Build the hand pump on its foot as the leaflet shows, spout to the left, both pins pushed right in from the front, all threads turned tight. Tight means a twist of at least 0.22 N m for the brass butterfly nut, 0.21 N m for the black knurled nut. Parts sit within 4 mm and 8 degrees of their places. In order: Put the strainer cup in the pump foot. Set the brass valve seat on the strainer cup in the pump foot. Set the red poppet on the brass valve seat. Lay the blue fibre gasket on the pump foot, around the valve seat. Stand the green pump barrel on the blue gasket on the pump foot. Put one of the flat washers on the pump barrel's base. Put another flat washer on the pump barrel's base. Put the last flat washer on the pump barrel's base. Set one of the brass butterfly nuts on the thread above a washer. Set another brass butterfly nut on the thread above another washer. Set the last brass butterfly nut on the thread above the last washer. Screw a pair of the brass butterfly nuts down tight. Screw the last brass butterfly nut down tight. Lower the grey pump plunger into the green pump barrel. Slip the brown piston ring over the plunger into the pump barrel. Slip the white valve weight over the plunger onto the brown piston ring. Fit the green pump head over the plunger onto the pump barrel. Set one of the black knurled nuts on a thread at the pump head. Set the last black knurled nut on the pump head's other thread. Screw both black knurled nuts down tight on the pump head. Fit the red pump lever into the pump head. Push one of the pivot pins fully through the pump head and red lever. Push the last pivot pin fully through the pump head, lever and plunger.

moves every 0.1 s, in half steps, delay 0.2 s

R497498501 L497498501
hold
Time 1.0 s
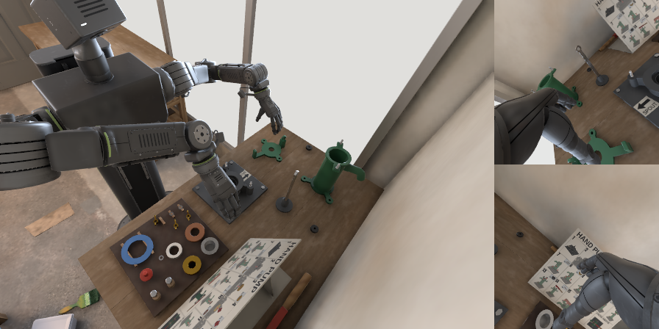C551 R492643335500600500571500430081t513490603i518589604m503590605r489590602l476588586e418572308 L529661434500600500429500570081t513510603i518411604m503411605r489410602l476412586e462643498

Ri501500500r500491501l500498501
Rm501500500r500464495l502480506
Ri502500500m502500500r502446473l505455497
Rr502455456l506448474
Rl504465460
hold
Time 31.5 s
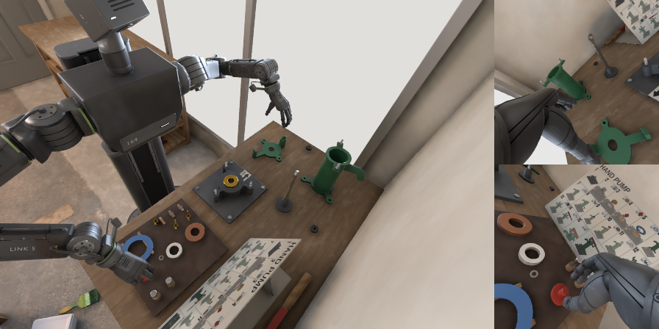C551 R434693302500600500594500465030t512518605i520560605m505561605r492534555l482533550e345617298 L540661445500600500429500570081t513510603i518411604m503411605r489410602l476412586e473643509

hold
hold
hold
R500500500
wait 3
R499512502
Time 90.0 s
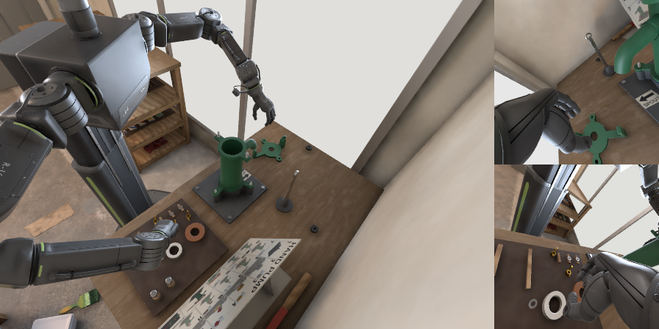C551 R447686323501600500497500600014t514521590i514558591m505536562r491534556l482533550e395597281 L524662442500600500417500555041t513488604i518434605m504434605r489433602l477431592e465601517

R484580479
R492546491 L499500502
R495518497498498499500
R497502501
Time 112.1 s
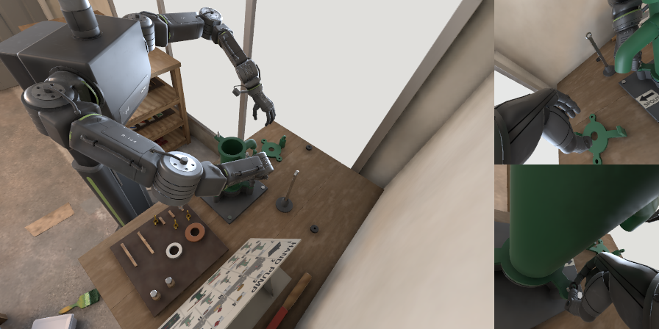C551 R516691385500599485505515599004t515526591i515547592m506538554r492535548l482535544e466610328 L525662443500600500417500555041t513488604i518434605m504434605r489433602l477431592e465601518

hold
hold
Rt500503498i500498499
Rt499500500i500499500
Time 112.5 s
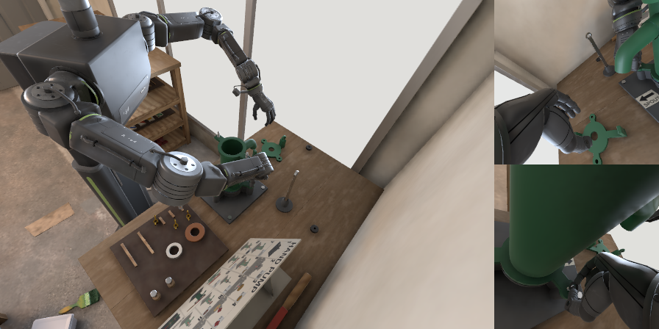C551 R516692385500599485505515599004t515526591i515547592m506538554r492535548l482535544e466610328 L524662443500600500417500555041t513488604i518434605m504434605r489433602l477431592e465601518

Rt500499500i500501500
Rt500498500i500502500
Rt501497500i500503500
Rt500497500i499503500
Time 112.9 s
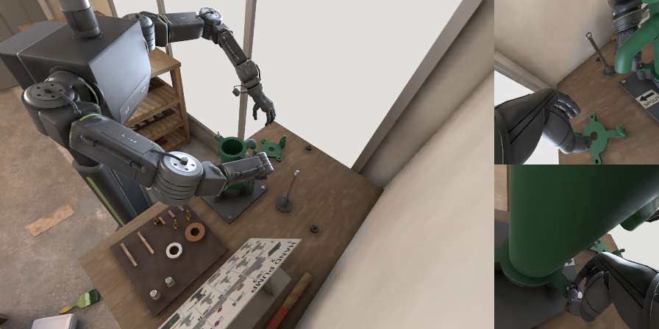C551 R516692385500599485505515599006t515525591i515548592m506538554r492535548l482535544e466610328 L525662443500600500417500555041t513488604i518434605m504434605r489433602l477431592e465601518

Ri499506500m500499503r500500501l500499502
Rt499501500m500499506r500498503
Rm500499506r500499505
Rm500500505l501498503
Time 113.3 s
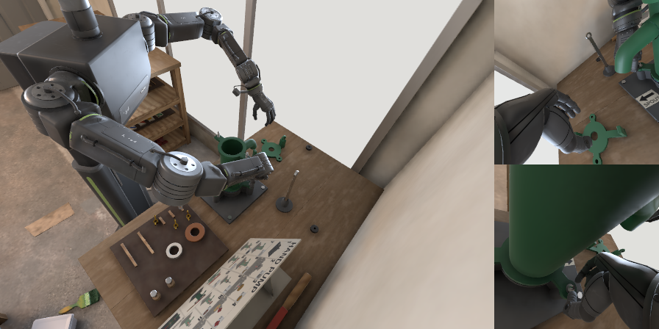C551 R516692385500599485505515599010t515522591i515552592m506538554r492535548l482535544e466610328 L524662443500600500417500555041t513488604i518434605m504434605r489433602l477431592e465601518

Rr500500502l501499503
Rm500500502r500500502
hold
Rr500500502l500500501
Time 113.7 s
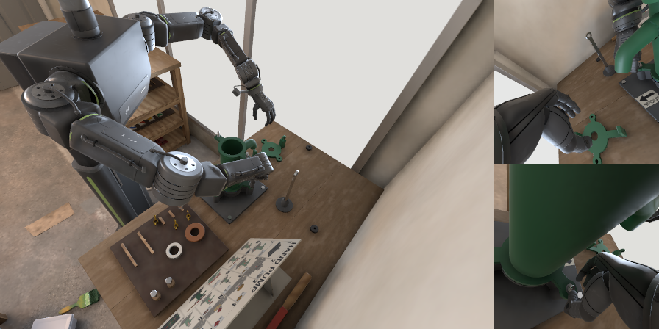C551 R516692385500599485505515599010t514523591i514555592m506537561r492534553l482533548e466610328 L524662443500600500417500555041t513488604i518434605m504434605r489433602l477431592e465601518

Rl500500501
Rl500500501
Rr500500501
Lt500502501i500496501m500503499r500501500
Lt500509501i498489501m500517490r500513495l501505500
Lt500517500i496482499m501528473r501529481l503522494
Lt500519499i496482498m501524465r502531464l505535477
Lt500515498m501514471r503520461l504529463
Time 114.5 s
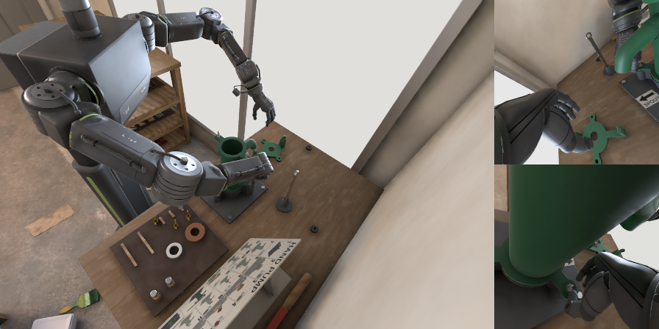C551 R516692385500599485505515599010t514523591i514555592m506537562r492534556l482533550e466610328 L524662443500600500417500555045t513493605i517427606m504444600r489440600l477434592e465601518

Lm501503482r502507474l503515467
Ll500501481
Li499499500m500500496r500500495l501499493
R498496499 L497494498t500498501i499502501l501499496
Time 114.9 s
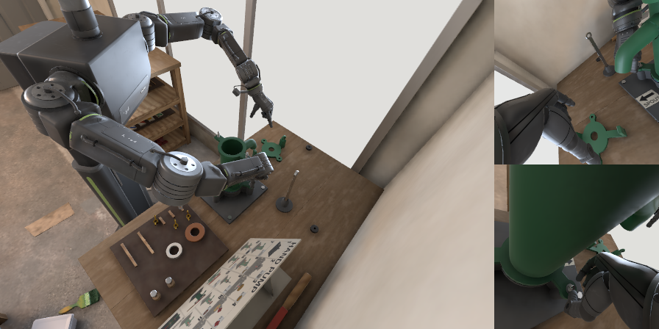C551 R516692385500599485505515599010t514523591i514555592m506537562r492534556l482533550e466610328 L524662443500600500417500555060t513510603i513412604m505463565r492466560l482468555e465601518

R502478497 L497466498t500492501i499508501r500500497l501500498
R513458489 L498434499t500489497i500512494
R540452467500504500500 L498400499t500488494i500512491
R560454444503510499500 L498384499i500511487e500452504
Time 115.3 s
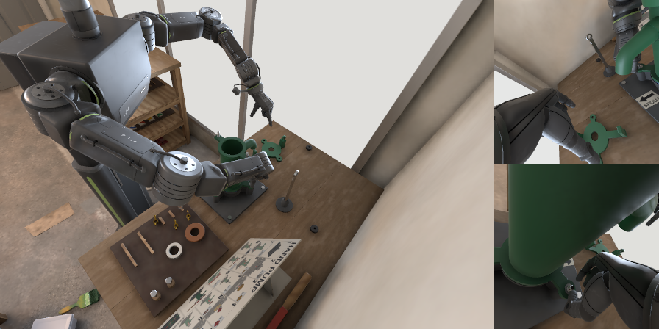C551 R516690385500599485505515599010t514523591i514555592m506537562r492534556l482533550e466610328 L524659443500600500417500555054t512507604i512417605m505463563r492466556l482467550e465600518

R538458418504522498500e485482461 L498382499i501510491
R495456400506532497500e465464417 L499394497i501510495
R450452390506540497500e435446377 L497428498t498505491i501510499
R425452390508544498500e415444370 L495460497t499501488i500505500
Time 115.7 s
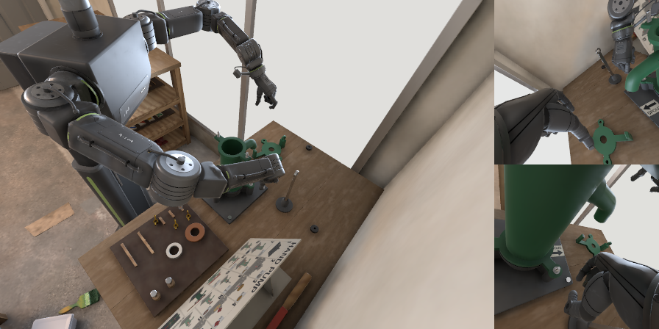C551 R524683377500599486510514599010t514523591i514555592m506537562r492534556l482533550e465607326 L525643443500600500417500555031t514491605i513431593m505463563r492467556l482467550e464594519

R414452393508546498500e401446376 Lt500493491i501505500
R410452395508546498500e393450390 Lt501489494
R409454397508544498500e382456400 Lt501490497
R411454398508544498500e372464410 Lt501492499i500501500
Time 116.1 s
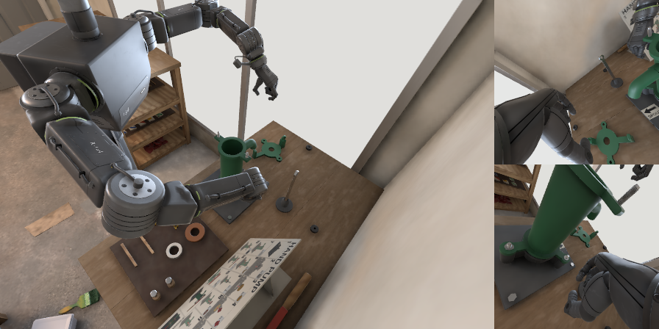C551 R512675357499600491537509593010t514523591i514555592m506537562r492534556l482533550e453598305 L524634443500600500417500555026t513490593i514440592m505463563r492467556l482467550e464590519

R411454398508544498500e364474424 Lt500497499e502496497
R411454398510546499500e353484434
R417456404508542498500 Lt500498500
R426462416507538500500 Lt500498499i500504498m500500499l500500499
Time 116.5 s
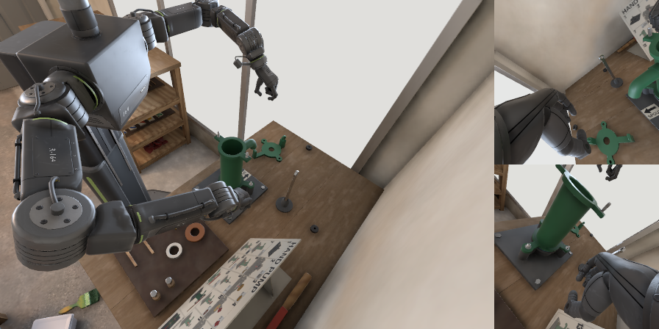C551 R500668342500600495557504582010t514523591i514555592m506537562r492534556l482533550e431591289 L525634443500600500417500555016t514482591i514442592m505463563r492467556l482467550e464590519

R450474443504524500500 Lt501499500i500500499
Lt501499500i500499500
R491496492
Lm500500501l500500501
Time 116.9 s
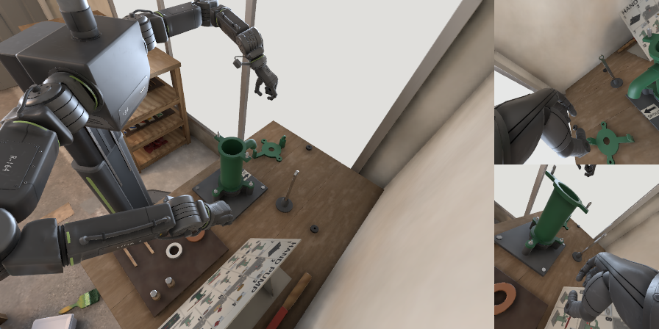C551 R487661327500600500574499567010t514523591i514555592m506537562r492534556l482533550e409591282 L524634442500600500417500555014t514480590i514443591m505464562r492467555l482467550e464589519

hold
hold
B497498497
B489493489
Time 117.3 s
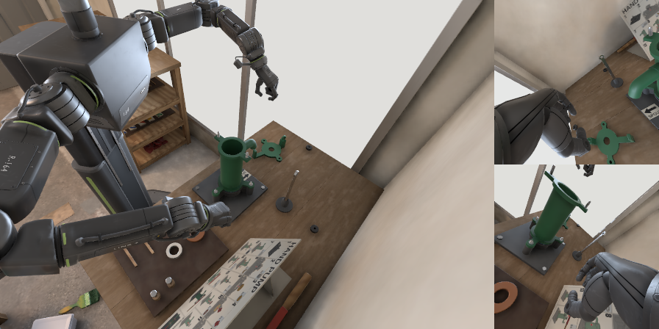C551 R487661327500600500574500567010t514523591i514555592m506537562r492534556l482533550e407592281 L525634443500600500417500555014t515479591i514442591m505464563r492467555l482467550e464589519

B477486477
B465478465
B455473456
B449469450
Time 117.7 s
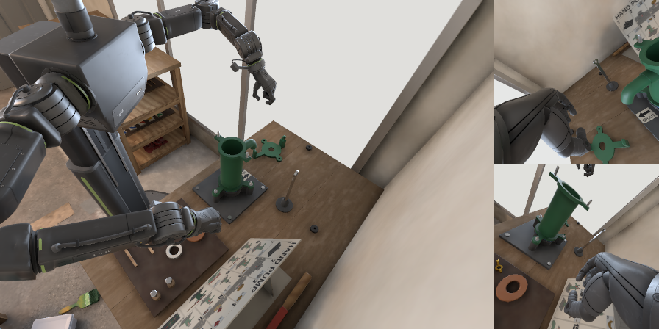C551 R480661323499600500576501564010t514523591i514555592m506537562r492534556l482533550e397592279 L522635437499600500418500558014t515479591i514441591m505464563r492467555l482467550e462589515

B446468447
B448469448
B452472452
B459476459
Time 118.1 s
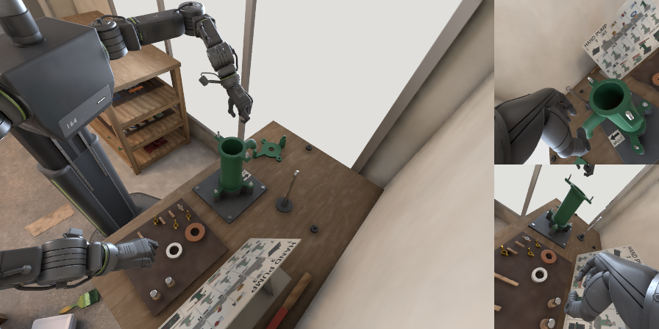C551 R442661301500600500585500553010t514523591i514555592m506537562r492534556l482533550e356592270 L500634408500600500427500569014t515479591i514441591m505464563r492467555l482467550e454589495

B466481469
B481488482
hold
hold
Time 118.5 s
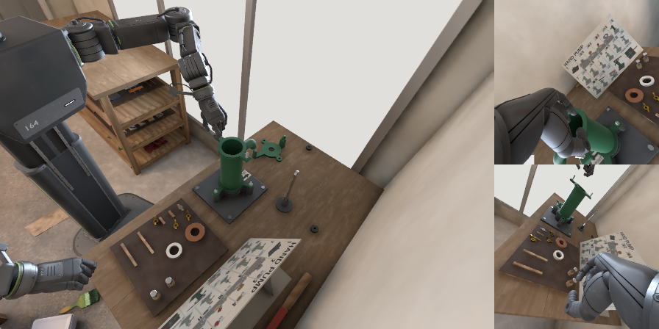C551 R409661289500600500591500543010t514523591i514555592m506537562r492534556l482533550e321592268 L479634389500600500436500577014t515479591i514441591m505464563r492467555l482467550e445589478

hold
hold
hold
hold
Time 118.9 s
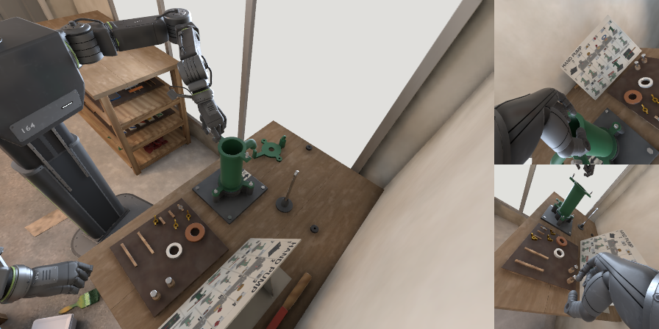C551 R408661288499600500591501542010t514523591i514555592m506537562r492534556l482533550e318591267 L480635387499600500437500578014t515479591i514441591m505464563r492467555l482467550e443589477

hold
hold
hold
hold
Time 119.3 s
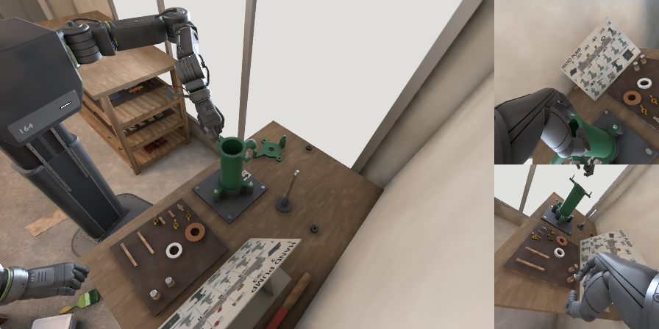C551 R406661286500600500591500541010t514523591i514555592m506537562r492534556l482533550e317592267 L477634385500600500437500578014t515479591i514441591m505464563r492467555l482467550e443589477

hold
hold
hold
L478500485500512500500
